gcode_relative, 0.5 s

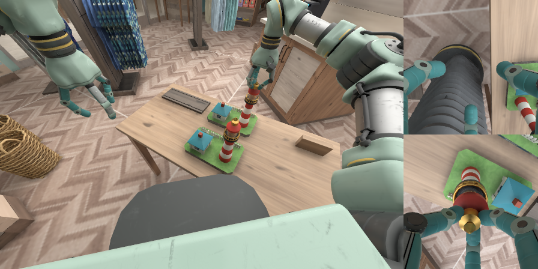R 582 -332 1010, -2 0 -100, 71 70 -1, 16, tips 0 -17 146, 10 12 146, -11 10 145. L 445 221 1078, 0 1 -100, 96 -27 0, 68, tips 0 42 147, 37 -21 147, -37 -21 147. Base. Camera 101 -13 1340, 61 -10 -79, -17 -99 0

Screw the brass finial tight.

T1 G91 G1 X0.0 Y0.2 Z-0.8 A-0.1 B-0.2 C-14.6 S14.2
T1 M100 (index) 1.6 -2.3 0.3
T2 G91 G1 X-0.2 Y0.4 Z0.0 A0.0 B0.0 C0.0 S68.1
